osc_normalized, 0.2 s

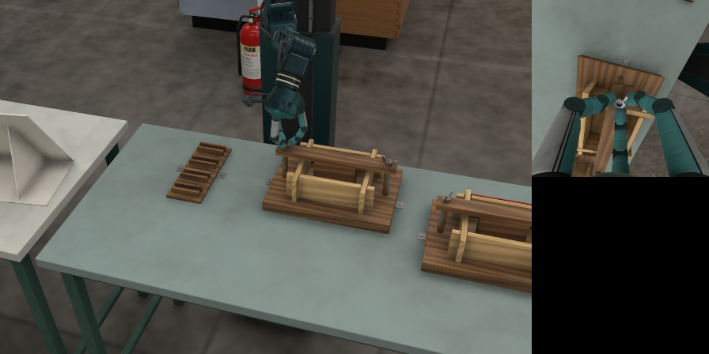R 345 83 150, 1 1 -100, -96 28 -1, 14, tips 0 -16 152, 13 7 151, -13 8 151. Base. Camera 1623 452 1133, -73 -24 -64, -29 96 -3

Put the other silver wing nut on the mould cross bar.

[0.001, 0.000, -0.016, 0.000, 0.000, 0.000, 1.00, 0.000, 0.000, 0.000, 0.006, 0.000, 0.000, 0.000, 0.000, 0.000, 0.000, 0.000, 0.000]
